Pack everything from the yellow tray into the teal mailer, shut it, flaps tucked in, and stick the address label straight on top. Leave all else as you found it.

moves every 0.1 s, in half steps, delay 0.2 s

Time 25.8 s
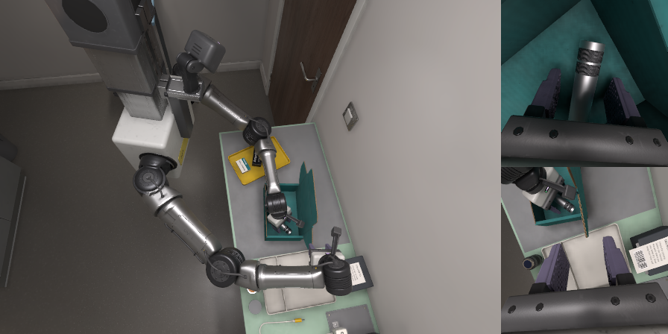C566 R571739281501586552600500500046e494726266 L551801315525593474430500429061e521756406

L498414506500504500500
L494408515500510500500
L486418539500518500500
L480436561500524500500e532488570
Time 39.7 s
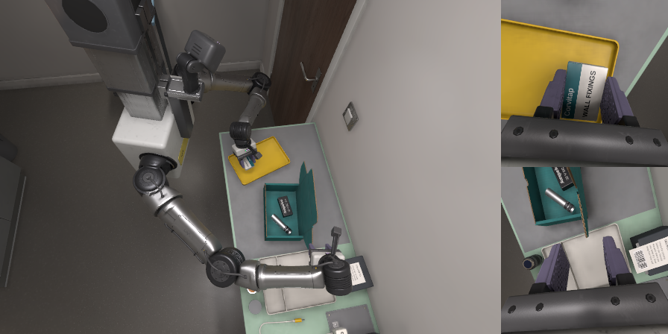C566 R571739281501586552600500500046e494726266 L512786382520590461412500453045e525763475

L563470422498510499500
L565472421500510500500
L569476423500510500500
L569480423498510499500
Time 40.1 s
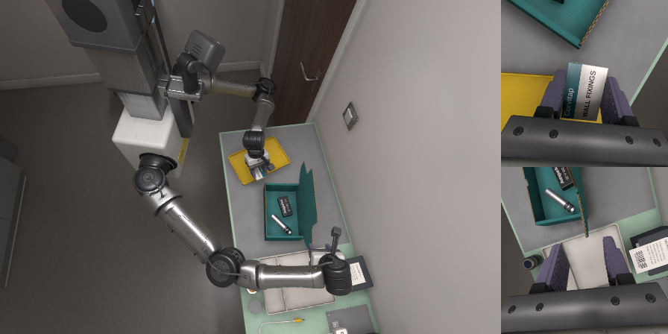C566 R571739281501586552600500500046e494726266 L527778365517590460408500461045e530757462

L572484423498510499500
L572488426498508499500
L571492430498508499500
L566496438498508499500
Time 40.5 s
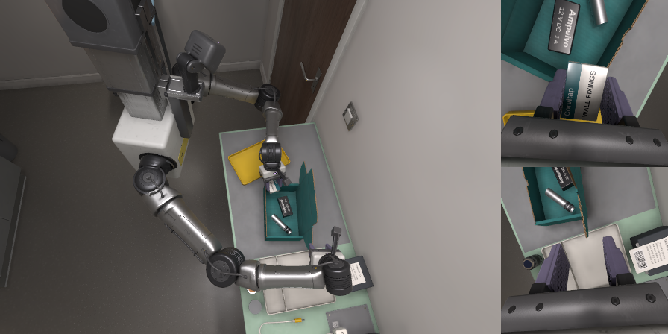C566 R571739281501586552600500500046e494726266 L541774348514590459405500468045e533752447

L552498455500506500500
L533500472
L515500488501502498500
L504500498
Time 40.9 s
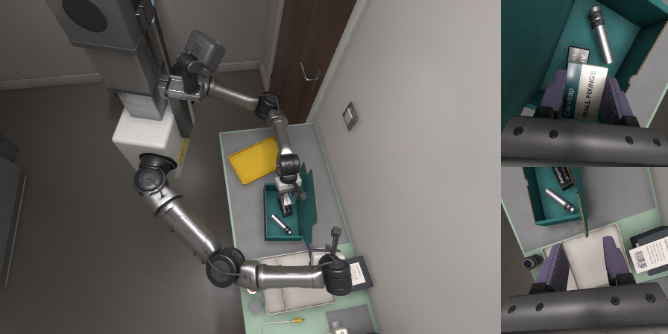C566 R571739281501586552600500500046e494726266 L555773335511590457404499473045e533748434

hold
hold
L500512500
L500524500
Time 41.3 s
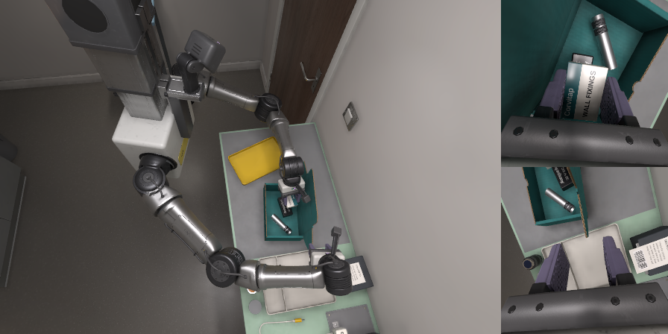C566 R571739281501586552600500500046e494726266 L557773334511590458403500474045e533747432

L500546500
L500564500
L500574500
L500570500
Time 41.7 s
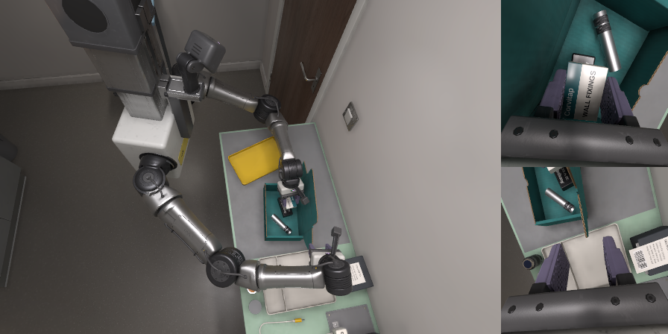C566 R571739281501586552600500500046e494726266 L557780334511590458403500474045e532749432

L500556500
L500540500
L500524500
L500514500
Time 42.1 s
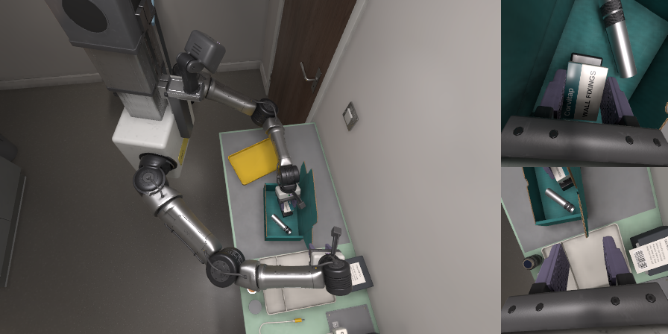C566 R571739281501586552600500500046e494726266 L557793334511590458403500474045e530757432

hold
L500500500
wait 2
L500500500500500500516
hold
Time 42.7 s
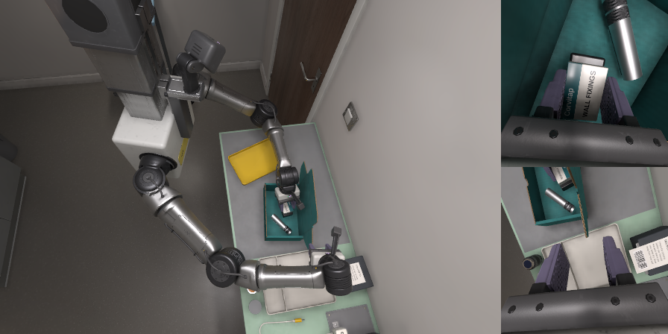C566 R571739281501586552600500500046e494726266 L557796334511590458403500474045e529758432

hold
L500498500
L500490500
L500478500
L499456502
L498434503
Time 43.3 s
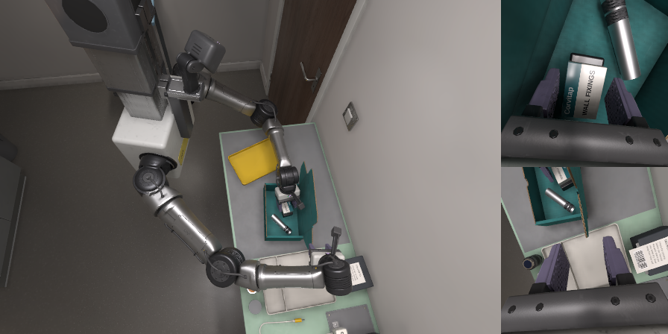C566 R571739281501586552600500500046e494726266 L557794334511590458403500474061e530758432

L493418510497502501500
R498498499 L488410521497506501500
L484408538498508499500
R497500501500502500500 L487410551498510499500
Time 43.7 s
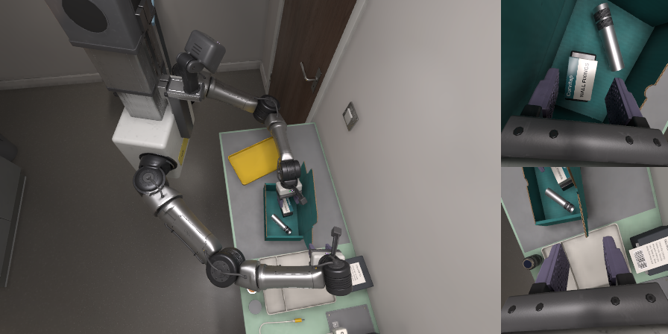C566 R571739281501586552600500500046e494726266 L556780335511589457403500475061e532752433

R501504503 L494414559497510501500
R499508504 L503416563497510501500
R499518512 L513422567497510501500
R499528519 L522428571496512499500
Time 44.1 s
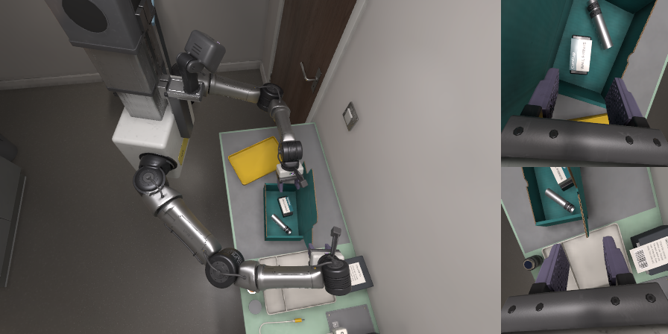C566 R570739281501586552600500499046e493726265 L553763345509589455402500481061e535744443

R500538522 L534442571496514499500
R502538523 L548458569496514499500
R501534520 L557488555496514499500
R500526517 L558514539496512499500
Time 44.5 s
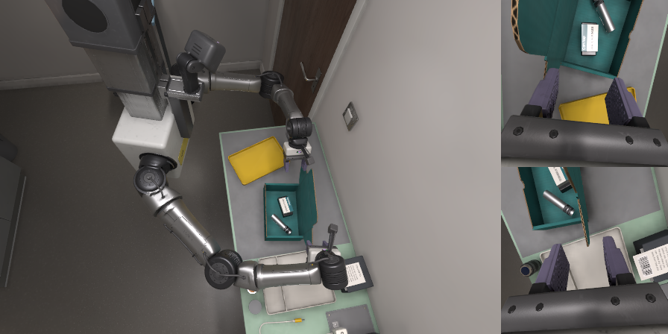C566 R570745285501586552600500499046e492730265 L559747361505587451400500491061e536737455

R499516509 L544526520497510501500
R501506503 L529524507
L513516502500502500500
hold
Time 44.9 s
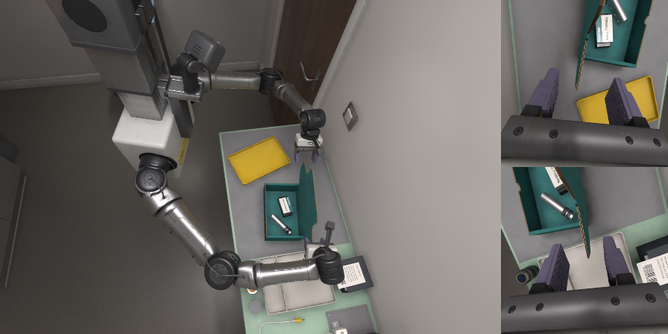C566 R570750288501586552600500499046e491734264 L569749368500586449400500499061e535738461

L500500500
hold
hold
hold
R499504502500500500467 L499504497500500500460
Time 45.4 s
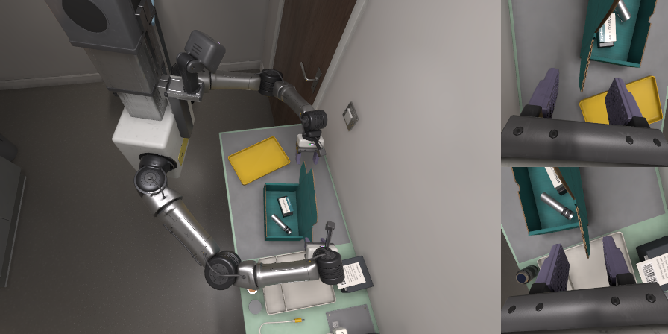C566 R570750288501586552600500499046e491734264 L571750368500586449400500499061e535739460

R498510506 L501510496500500500460
R499518512 L500518490500500500460
R502526516 L500524486
R502530516 L500528483
R500528517 L500528483500500500460
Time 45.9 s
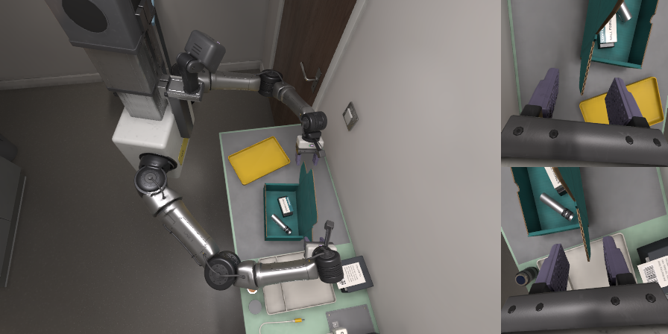C566 R570752289501586552600499499046e491735264 L571752367500586449400500499061e535740460

R501520513 L499522487
R500512507 L500514493
R501506503
hold
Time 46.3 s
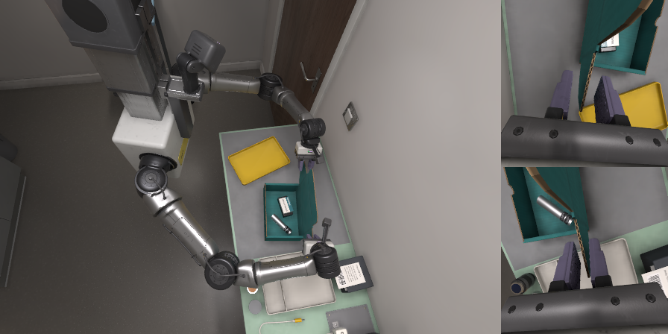C566 R570758293501586552600500499012e491738264 L570758364500586449400500499026e535743457

R500500500
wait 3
R500500500500500500497 L500500500500500500497
R503500499 L500500500500500500497
R502500501
R499500502500500500497
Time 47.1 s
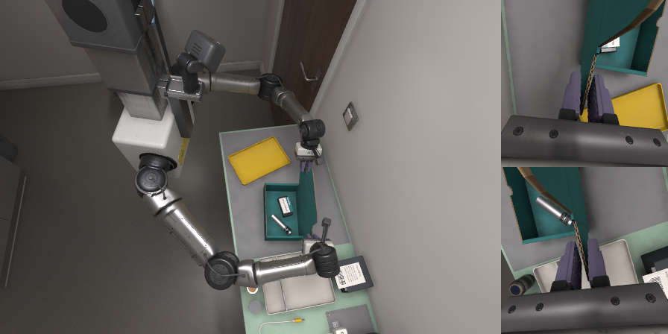C566 R570758293501586552600500499013e491738264 L571758364500586449400500499013e535743457

R496500499500506500500 L498500499500492500497
R493500500500516500497 L496500499500484500500
R492500502500530500500 L491500499500470500497
R489500502500542500500 L488500497500458500500
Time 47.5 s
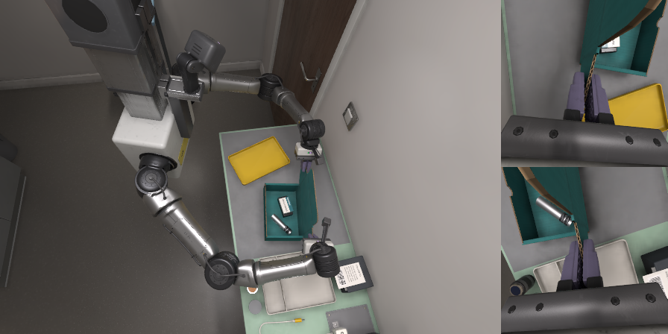C566 R570758293502586552600500497003e490738264 L570758364501586449400500497004e535743457

R486500503500548500506 L486500495500452500500
R485500504500552500500 L485500494500448500500
R486500507502554501500 L486500493500446500500
R484500509502554501500 L487500491500446500506e501502484
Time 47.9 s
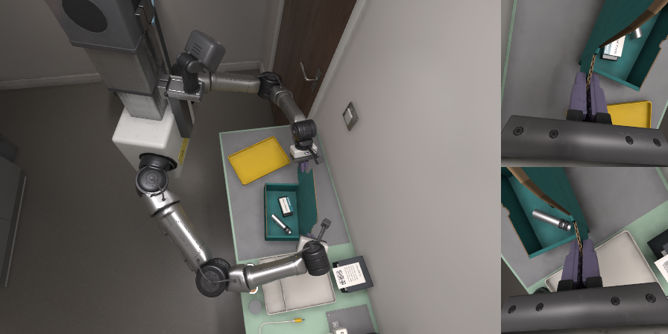C566 R568758294516586549595499470002e483740258 L568758363515586451404500470002e535743459

R486500510502552501500 L488500489500446500500e501504477
R489500509499552502500 L488500489500446500500
R490500510499554502500 L489500488500446500500
R491500513502554501500 L492500487499446502500
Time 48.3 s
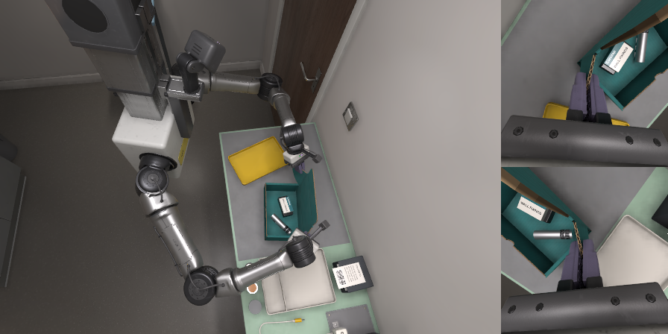C566 R565758295534585540577500436003e474741253 L565758362533586461423500436002e535743457

R491500513502552501500 L493500486500446500500
R494500513502552501500 L493500486500448500500
R495500514502554501500 L494500484500448500500
R494500515500552500500 L496500485500448500500e499486448
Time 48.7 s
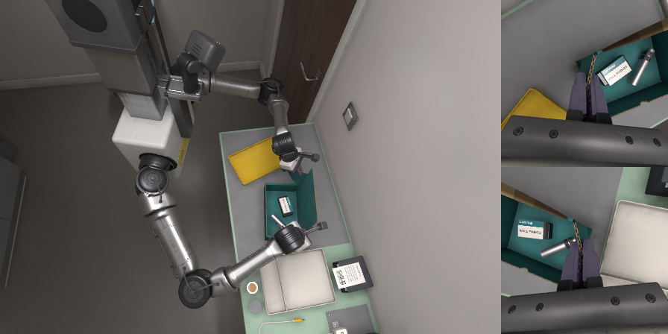C566 R563758298546585524547500412003e471740251 L563758359546586476454500411003e535742448

R493502514502548497500 L493502486499450497500e501464455
R491504513503542492500 L489504488498458492500e503450471
R483508510502530482500 L482508490498470482500e502458479
R475512505501518477500 L476510496498482474500e501468488
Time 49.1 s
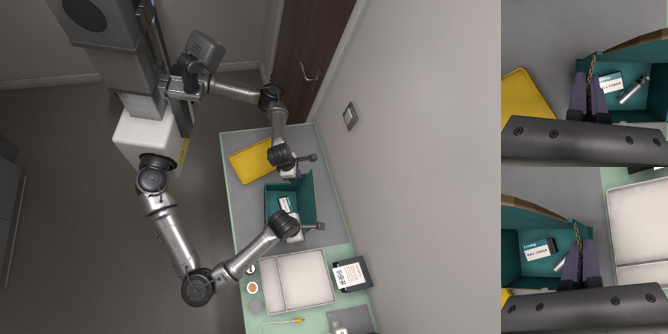C566 R562758301553585505511500401003e473741252 L562758356552585495490500401003e535739438

R470516501502508475500 L471514497499492473500e501468491
R471518500501502477500 L472516498500498476500
R470522501501500481500 L471520500499500480500e500470493
R470524501502500487500 L468524500500500486500e500460490
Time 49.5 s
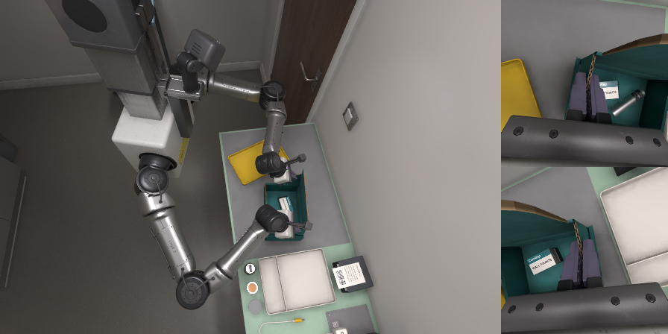C566 R557760302566575497495501400003e467743249 L557760355566575502505499400003e536730435

R470530501502500489500 L470528501500500490500e497468483
R471534500503500492500 L471534500498500492506e497480486
R473538501503500495500 L473536501499500494500e497480486
R477536502502498494500 L476536500499500494500e494480477
